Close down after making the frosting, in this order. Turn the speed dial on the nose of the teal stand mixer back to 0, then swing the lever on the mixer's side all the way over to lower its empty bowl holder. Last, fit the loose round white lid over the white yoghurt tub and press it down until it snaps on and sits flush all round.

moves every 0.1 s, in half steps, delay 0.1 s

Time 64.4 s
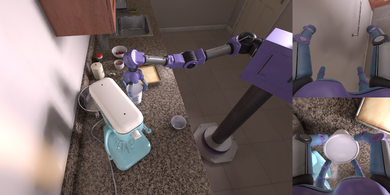C552 R481715431500600500597500476113t500432679i567500678m500565678r434499678 L763602247480574436423529557196t500610679i610500679m500390679r390500679

R501490502
hold
R500494500
hold
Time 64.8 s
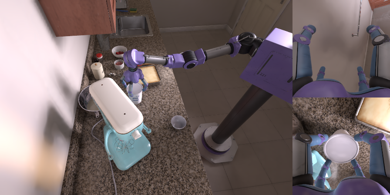C552 R482714432500600500597500476113t500432679i567500678m500565678r434499678 L763602247480574436423529557196t500610679i610500679m500390679r390500679

hold
R500502500
R500508500
R500506500
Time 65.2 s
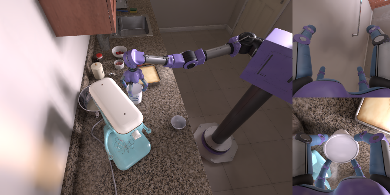C552 R482715431500600500597500476113t500432679i567500678m500565678r434499678 L763602247480574436423529557196t500610679i610500679m500390679r390500679

R500502500
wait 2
Rt500512498i481500497m500482497r519500497
Rt500501500i499500500m500499500r501500500
Rt500498500i502500500m500502500r498500500
Rt500496500i504500500m500504500r496500500
Rt500490500i510500500m500511500r489500500
Rt500482500i518500500m500520500r480500500
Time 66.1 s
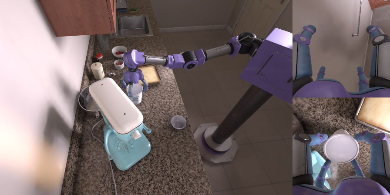C552 R482715431500600500597500476123t500427679i572500678m500571678r429500678 L763602247480574436423529557196t500610679i610500679m500390679r390500679

Rt500487500i514500500m500515500r485500500
Rt500494500i507500500m500508500r492500500
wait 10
R500498500
R500494500
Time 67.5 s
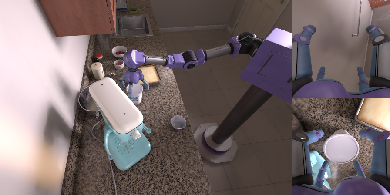C552 R482715431500600500597500476150t500415679i585500678m500585679r415500679 L763602247480574436423529557196t500610679i610500679m500390679r390500679

R500486500499500503500
R500474500498500507500
R503462501496500512500
R503454501496500517500
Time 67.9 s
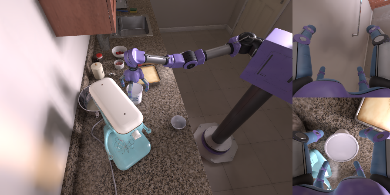C552 R482711431496600499597503476150t500415679i585500678m500585679r415500679 L763602247480574436423529557196t500610679i610500679m500390679r390500679

R504450500496500523500
R507446497496500527500
R509444496495500530500
R509444494495500532500
